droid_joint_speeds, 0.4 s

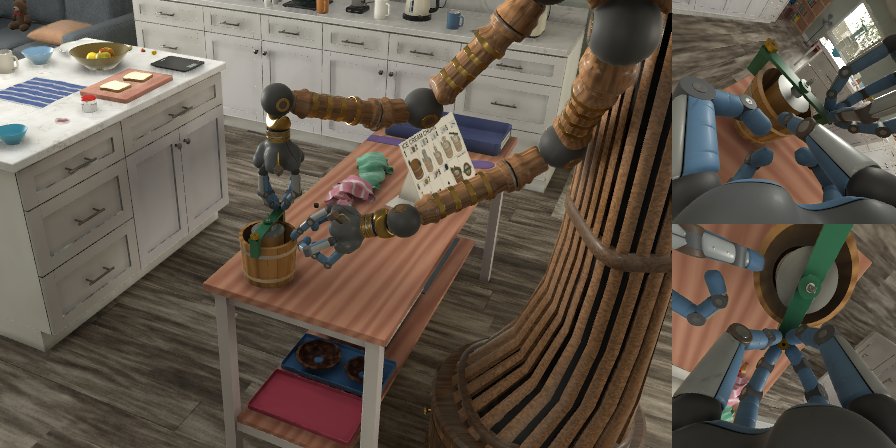R joints 18 34 -41 80 22 -106 66, 731 -148 827, 0 0 -100, 75 -66 0, 15, tips 0 -18 177, 17 0 177, -1 17 177, -17 -1 177. L joints 77 -42 -57 93 52 -28 82, 682 -44 787, 92 -25 -31, 30 -8 95, 15, tips 0 0 179, 34 0 132, 0 -34 132, -34 0 132. Torso joints 415. Base. Camera 615 1502 1714, -2 -87 -50, -100 1 2

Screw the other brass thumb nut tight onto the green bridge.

[-0.26, -0.10, 0.45, 0.00, -0.25, -0.05, 1.80, 1.00, 0.000, 0.000, 0.000, 0.000, 0.000, 0.000, 0.000, 0.000, 0.000, 0.000, 0.000, 0.000, 0.00, 0.00, 0.00, 0.00, 0.01, 0.00, 0.00, 0.94, 0.000, 0.000, 0.000, 0.000, 0.000, 0.000, 0.000, 0.000, 0.000, 0.000, 0.000, 0.000, 0.002, 0.000, 0.000, 0.000]
